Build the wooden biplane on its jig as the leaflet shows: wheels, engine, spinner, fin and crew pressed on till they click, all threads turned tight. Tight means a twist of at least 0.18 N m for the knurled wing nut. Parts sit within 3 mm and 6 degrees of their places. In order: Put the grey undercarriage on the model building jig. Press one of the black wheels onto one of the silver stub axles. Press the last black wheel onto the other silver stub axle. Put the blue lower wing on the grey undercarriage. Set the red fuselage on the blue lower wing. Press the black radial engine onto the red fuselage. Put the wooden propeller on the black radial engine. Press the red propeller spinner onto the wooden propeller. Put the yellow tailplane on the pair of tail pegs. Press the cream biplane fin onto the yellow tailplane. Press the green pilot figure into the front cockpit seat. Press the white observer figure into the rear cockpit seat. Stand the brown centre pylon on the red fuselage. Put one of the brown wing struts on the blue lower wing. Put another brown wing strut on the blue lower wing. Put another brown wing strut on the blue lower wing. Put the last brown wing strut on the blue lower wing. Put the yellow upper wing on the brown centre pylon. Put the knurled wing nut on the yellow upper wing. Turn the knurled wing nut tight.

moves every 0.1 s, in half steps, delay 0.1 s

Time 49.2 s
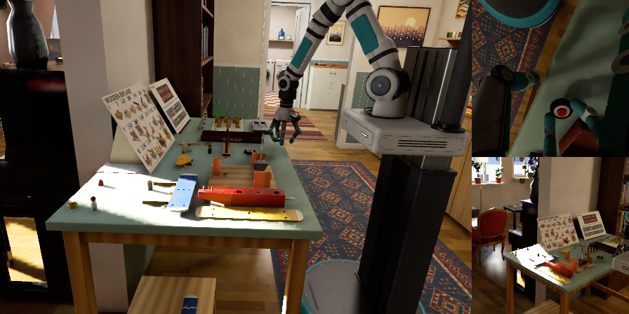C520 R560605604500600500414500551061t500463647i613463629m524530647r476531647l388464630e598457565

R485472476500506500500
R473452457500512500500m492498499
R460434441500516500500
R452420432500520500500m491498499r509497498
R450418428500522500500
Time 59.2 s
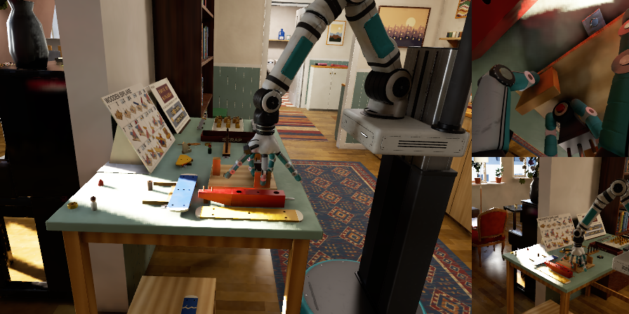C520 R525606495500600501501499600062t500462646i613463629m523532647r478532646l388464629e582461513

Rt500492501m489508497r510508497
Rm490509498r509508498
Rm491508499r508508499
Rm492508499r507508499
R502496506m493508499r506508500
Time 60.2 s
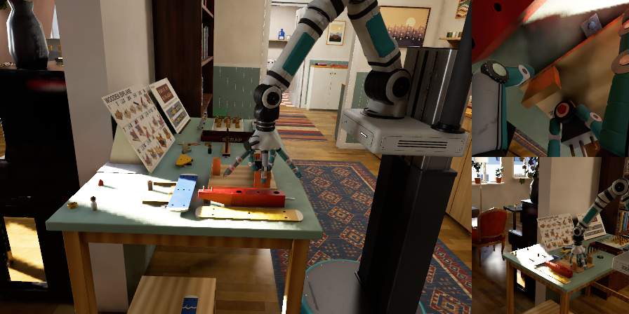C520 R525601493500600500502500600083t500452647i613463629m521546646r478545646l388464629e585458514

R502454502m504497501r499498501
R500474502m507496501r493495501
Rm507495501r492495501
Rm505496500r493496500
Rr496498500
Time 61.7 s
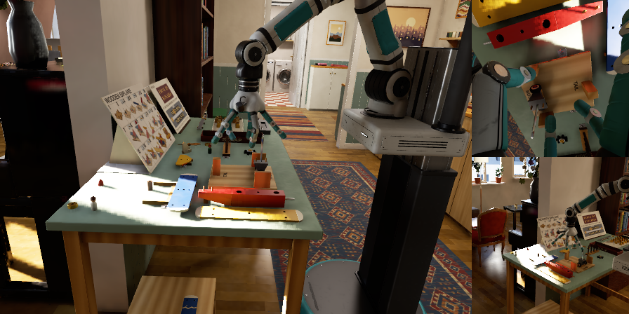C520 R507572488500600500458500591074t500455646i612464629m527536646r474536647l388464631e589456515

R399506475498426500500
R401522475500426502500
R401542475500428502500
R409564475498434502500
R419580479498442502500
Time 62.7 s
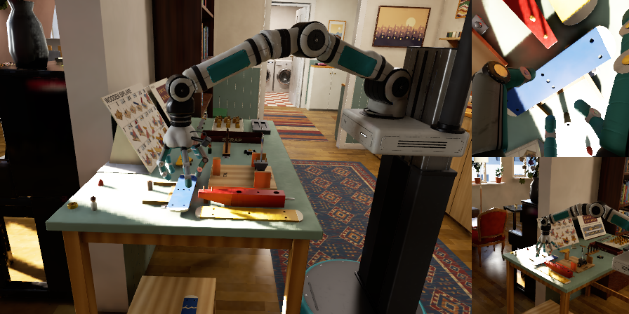C520 R462598475501600500400501502074t500455646i612464629m527536646r474536647l388464629e553499505

Rl500500501
Rl500500501
hold
R502500504
R504508506500502500500l499500499
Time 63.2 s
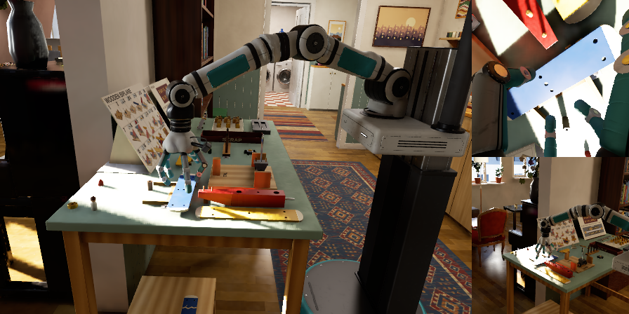C520 R462600475500600500400500501074t500455646i612464629m527536646r474536647l388464630e553501504

R506518510
R506532510
R504542506
R504538502
R502522502
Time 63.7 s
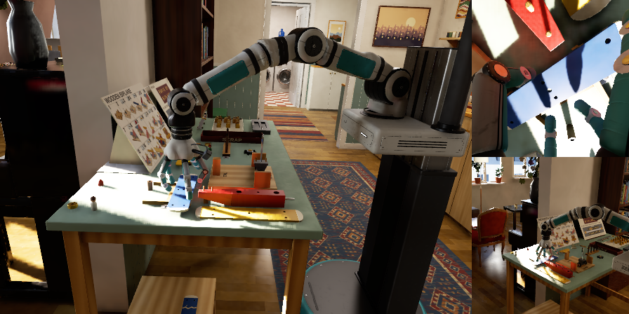C520 R463608476500600500400500502074t500455646i612464629m527536646r474536647l389464631e552503505

R502508502
hold
hold
Rt500502500m498498500r502497500
Rt500506500m496495500r504494500
Rt500509500m494493500r506492500
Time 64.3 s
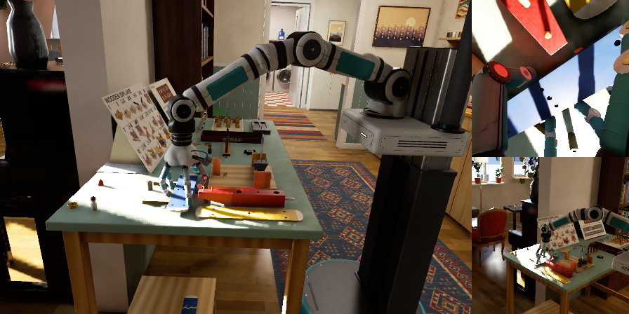C520 R463611476500600500400500502072t500456646i612464629m526535646r475535647l389464631e551505504

Rt500510500m494492500r503496500
Rt500501500m499500500r501499499
Rt500501499i498501502m501500499r501498499l500500499
Rl501500501
Ri497501503r500497499l501500501
R502494502i497501503
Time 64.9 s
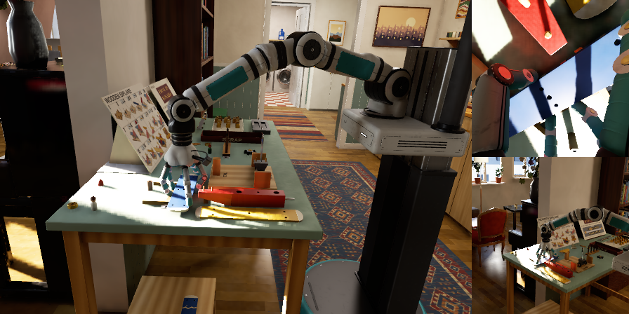C520 R463611476500600500400500502065t500459647i611464630m524533646r477533647l391465633e551505504

R502490502i496501503
R502478502i496501503m500499500r500498500
R504466502
R504462502
R502466502
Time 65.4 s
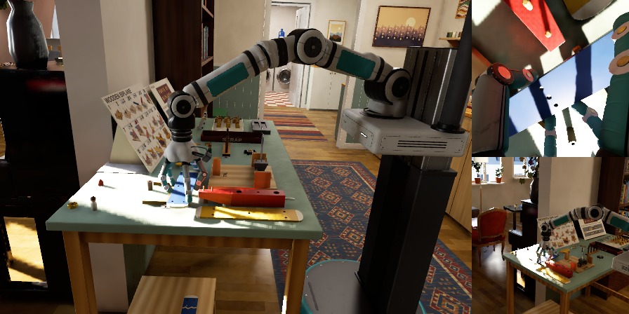C520 R463607476500600500400500502065t500459647i606466634m524533646r477532647l391464632e552503505

R502476502
hold
hold
hold
R508482506m501498500l501500501
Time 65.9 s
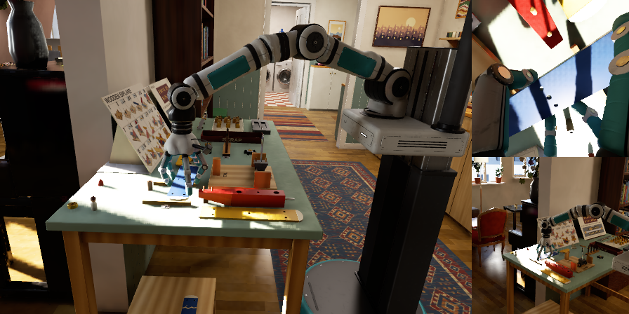C520 R463602476500600500400500502065t500459647i606466635m524533646r477532647l391464632e553500505

R518466509
R533438517
R545418525
R553402532
R561400536
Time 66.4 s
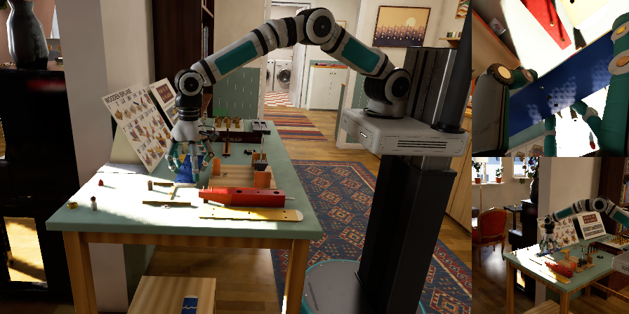C520 R469591479499600500400499502065t500459647i606466635m525532646r477532647l391464633e559487507

R571408542
R584424547
R594442553
R602460557
R606480559500498500500
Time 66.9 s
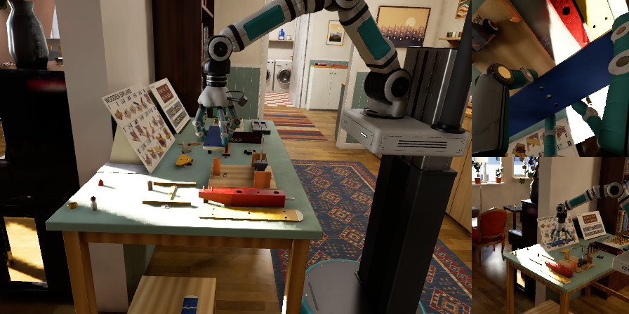C520 R489569491499600500400499502065t500459647i606466635m525532646r477532647l391464633e579462516

R606492561
R604496561
R600498557
R581504545
R557510532
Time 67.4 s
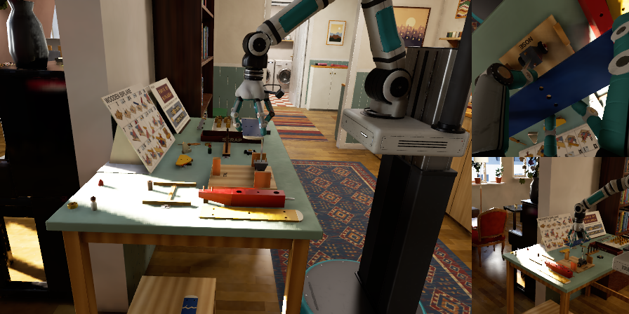C520 R516566507498600500400498501065t500459647i606466635m525532646r477532647l391464633e602449524

R531520519
R512526510
R504518504
R502504502
hold
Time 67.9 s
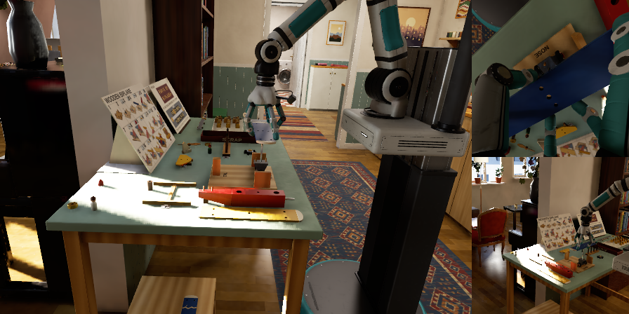C520 R524572512499600500400499501065t500459647i606466635m525532646r477532647l391464633e605447525

hold
R502502502500500498500
R502508502
R502508502
R502506502
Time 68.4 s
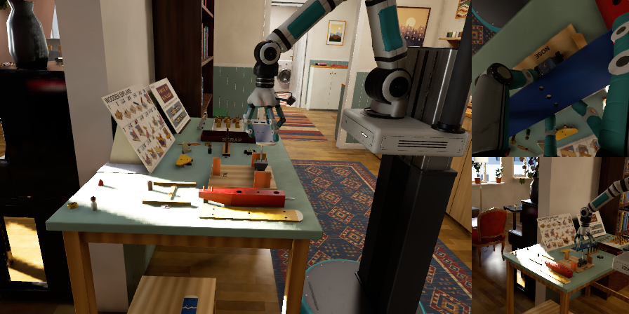C520 R524573511500600500400500501065t500459647i606466635m525532646r477532647l391464633e604448525

R502506502
R502506502
R502504504
hold
R502498502
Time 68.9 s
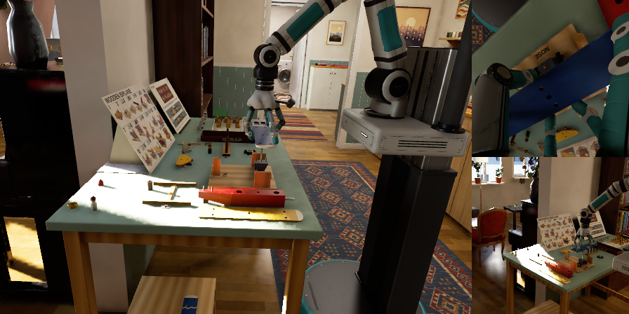C520 R524575512500600500400500501065t500459647i606466635m525532646r477532647l391464633e603448525

hold
R502498502
R502502502
R502508502
R502508504
R502506504
R504502504
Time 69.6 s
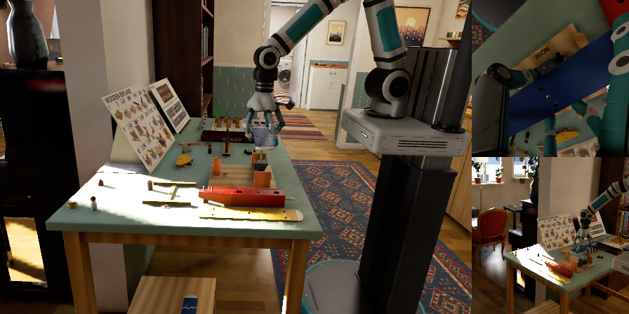C520 R524576512500600500400500501065t500459647i606466635m525532646r477532647l391464633e602449525

R504500502
R504498500
R502500500
hold
R500498502
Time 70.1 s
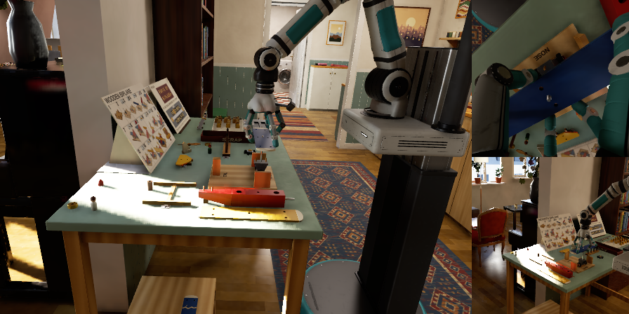C520 R524577511500600500400500501065t500459647i606466635m525532646r477532647l391464633e601449525

R500498502
hold
R502500504
hold
hold
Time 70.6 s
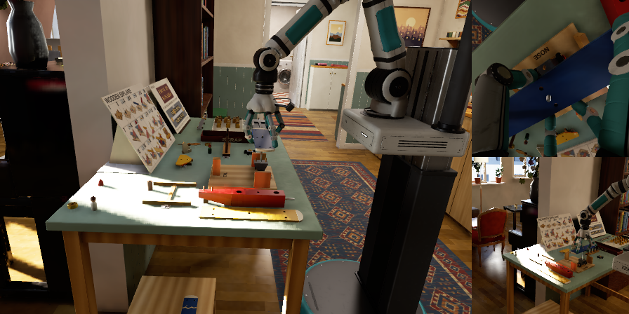C520 R524577512500600500400500501065t500459647i606466635m525532646r477532647l391464633e601449525

R504498502
hold
R502500502
Rm499500500r500499500
hold
hold
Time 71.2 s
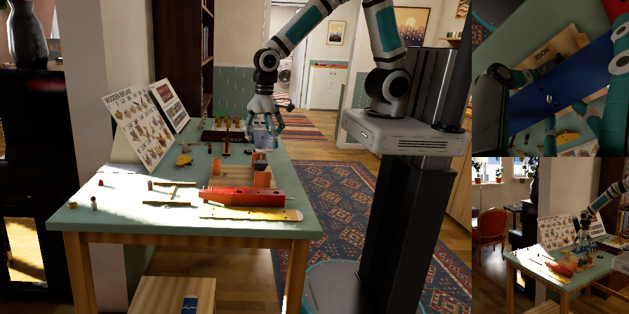C520 R524578512500600500400500501065t500459647i606466635m524533646r477532647l391464633e601449525

R502510502
R502524502t500503499m500498500r501498499
R502542502
R502552502
R504554502
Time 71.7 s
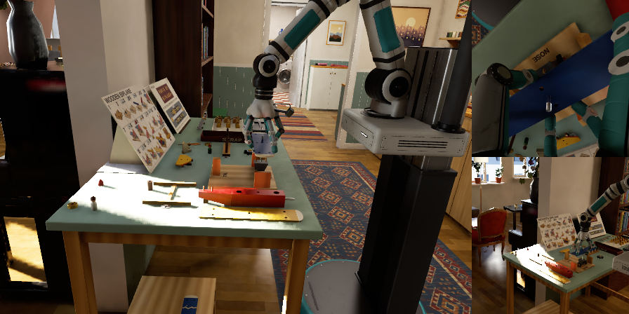C520 R524583512500600500400500501065t500459646i606466635m524533647r477532647l391464633e597451524

R504548502
R502534502
R502522502
R502516502
R502514502
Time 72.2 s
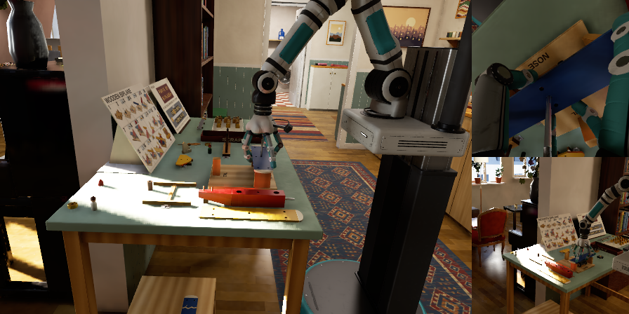C520 R524595512500600500400500501065t500459646i606466635m524533647r477532647l391464633e589454523

R502508502
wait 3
Rt500501500m500499500r500499500
Rt500499500m500499500r500499500
Rm500501500r500501500
Rm501501500r499501500
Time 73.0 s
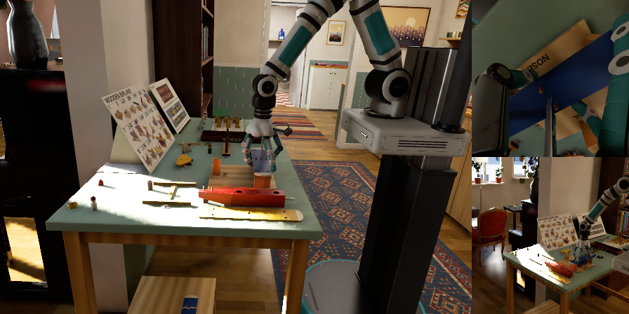C520 R524597512500600500400500501066t500458647i606466635m524533647r477532647l391464633e588455522

Rt500499500m501502500
Rm501502500r499502500
Rt500497500m502503500r498503500
Ri503499498r498503500l498499498
Ri505498496r498502500l497499497
Ri505498496l497499497
R502492502l496499497
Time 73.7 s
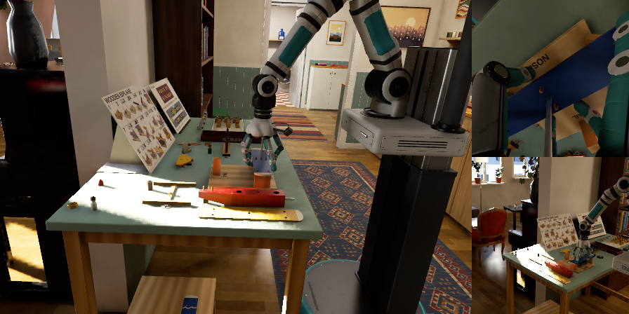C520 R524597512500600500400500501074t500455647i610464632m526537647r474536647l391464633e588455522

R502480502i502500498
R502458502i501500499
R502432502
R502412502
R502402502
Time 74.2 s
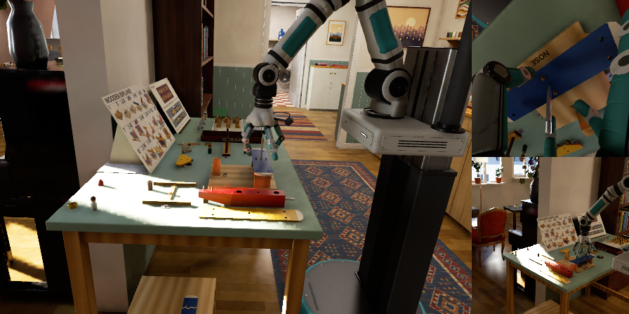C520 R524586512500600500400500501075t500455647i612464629m526537647r474537647l388463629e594452524

R500414502
R500440502
R500466502
hold
hold
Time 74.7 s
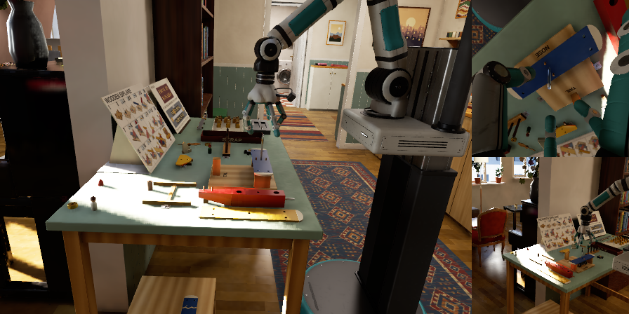C520 R524569512500600500400500501075t500455647i613464629m526537647r474537647l387463629e606447526

hold
hold
R500502492500492500500t500504500m498497500r502497500
R497508480500480500500t500507500m497495500r503495500
R493516462500462500500t500505500
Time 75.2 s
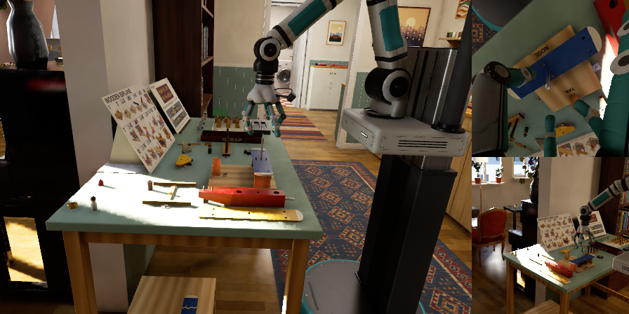C520 R524570510500600500400500496071t500457647i613464629m526536647r474535647l387463629e605447525

R488522444500446500500t500505500m497495500r503495500
R486526432498436500500t500505500m497496500r504496500
R484528428498430500500t500504499m497497499r503497499
R484530428500430500500t500513495i496501504m493491496r507491496l504502504
R484530428500430500500t500501500i500500499m499499500r501498500l499500500
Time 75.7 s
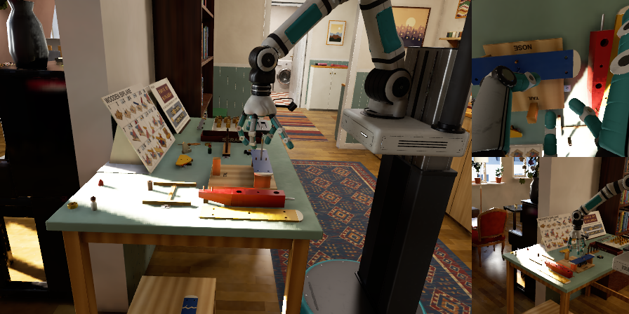C520 R520577493501600500417501444055t500465646i613464629m521529646r479529646l388463629e597451519

R484528428498428500500t500505499i498501502m497495499r503495499l502501502
R484528428498428502500t500494503i502499498m502503502r497503502l499499498
R484528428498430502500r498503501l499499498
R484528428498432500500
R486530438498440500500l498499498
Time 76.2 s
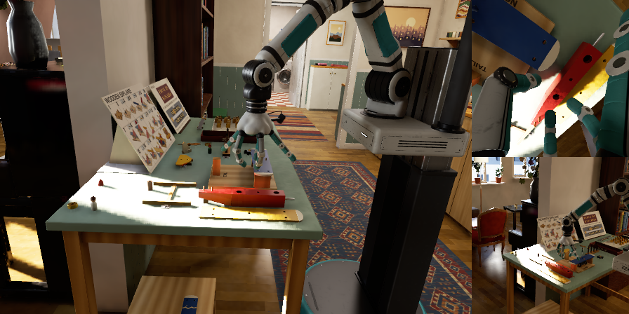C520 R515586473500600501471501404052t500466647i612463630m520527646r480527646l391464633e587458509

R488532452498452502500
R495532472498472502500
R500528490498490500500l496499496
R502516500500498500500
hold
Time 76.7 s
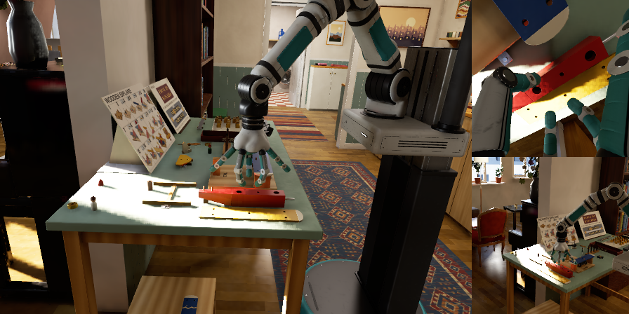C520 R513594463501600500501500400054t500465647i613463629m520528647r480528646l391464633e581465502

R502498502l497500498
hold
R502500502l496499496
R502510502
R502524504
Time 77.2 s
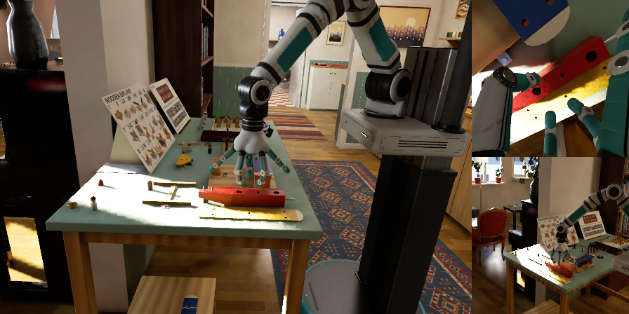C520 R513595463500600500500500400054t500465647i613463629m520528647r480528646l389464630e580466501

R500540504
R502550502
R502542502
R502524502
R502508502
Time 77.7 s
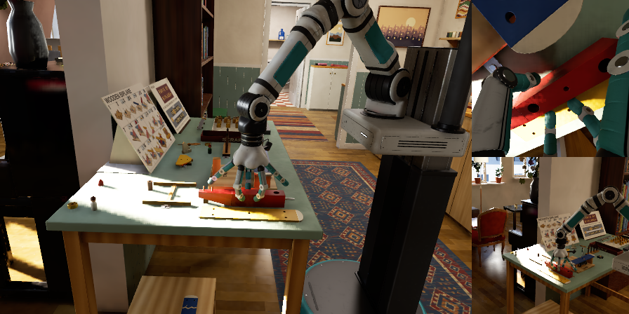C520 R513606464500600500500500400054t500465647i613463629m520528647r480528646l387464629e576471499

R502502502
hold
Rt500503500m499498500r501499500
Rt500506500m497496500r503496500
Rt500509500m495493500r505493500
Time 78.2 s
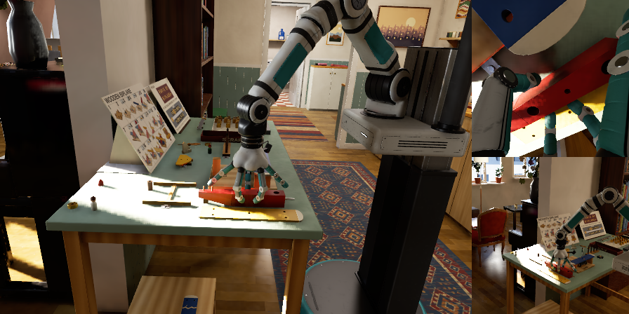C520 R513607464500600500500500400052t500467647i613463629m520527647r480528647l387464629e575471498

Rt500510500m494491500r506491500
Rt500506500m497495500r506492500
Rt500502499m499499499r501499499
Rt500508495i498501502m496495496r503495496l503501502
Rt500514492i495502504m493490494r505491494l506501505
Rt500518491i493503506m492487493r508488493l506502505
